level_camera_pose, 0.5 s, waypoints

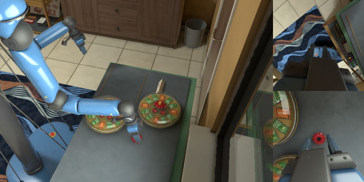R 13 1155 743, 26 97 1, 3 0 -100, 56. L -338 1090 1331, 18 98 9, 51 -1 -86, 30. Base. Camera 1211, 0 74 67, 100 0 0
R503789436526597501503500400056 L415773583518598509551499414030 B500500500

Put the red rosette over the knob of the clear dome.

R502794436526597502509500400056
